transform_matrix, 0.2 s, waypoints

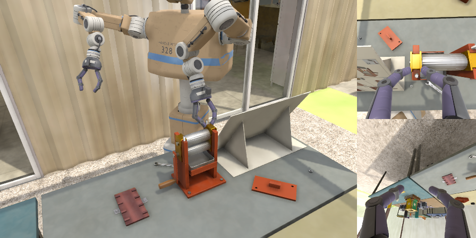R 400 -334 337, 53 7 -84, -24 97 -7, 54, tips 0 -35 146, 0 35 146. L 355 254 255, 28 39 -87, 82 -57 1, 19, tips 0 17 145, 0 -18 146. Base. Camera 1208 592 788, -76 -42 -49, -46 89 -5
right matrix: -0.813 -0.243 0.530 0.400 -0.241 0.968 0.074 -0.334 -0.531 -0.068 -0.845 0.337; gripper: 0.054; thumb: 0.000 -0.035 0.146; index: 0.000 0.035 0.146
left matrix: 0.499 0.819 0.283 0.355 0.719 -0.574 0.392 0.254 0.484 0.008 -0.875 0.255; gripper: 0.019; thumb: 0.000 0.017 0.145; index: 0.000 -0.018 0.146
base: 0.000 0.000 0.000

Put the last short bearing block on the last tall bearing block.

right matrix: -0.813 -0.243 0.530 0.400 -0.241 0.968 0.074 -0.335 -0.530 -0.068 -0.845 0.337; index: 0.000 0.036 0.146
left matrix: 0.496 0.819 0.288 0.355 0.716 -0.574 0.397 0.254 0.490 0.009 -0.872 0.251; gripper: 0.004; thumb: 0.000 -0.013 0.129; index: 0.000 0.026 0.116
